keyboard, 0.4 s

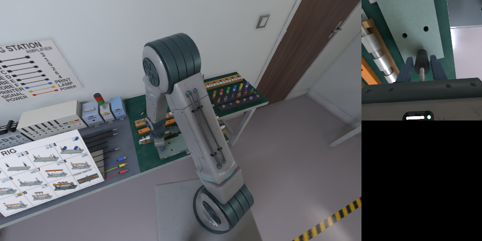R -108 703 382, 0 100 0, 17 0 -98, 34. Base. Head -9 52. Camera 771, 0 78 62, 100 0 0

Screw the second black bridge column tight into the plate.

> q51
